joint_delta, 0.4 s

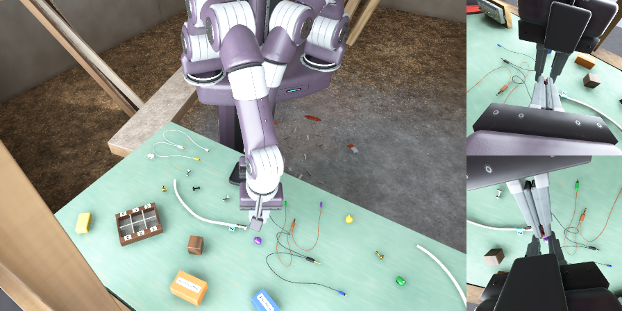R joints -7 36 39 65 3 46 -163, 491 -129 69, -11 3 -99, 21 98 0, 20. L joints -53 24 77 61 50 -51 165, 458 -120 76, 88 -19 -44, -21 -98 0, 5. Torso joints 716. Camera 916 -283 734, -69 15 -71, 21 98 0

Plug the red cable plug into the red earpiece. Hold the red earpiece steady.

R500501500501499505499480 L506507495492496501497495
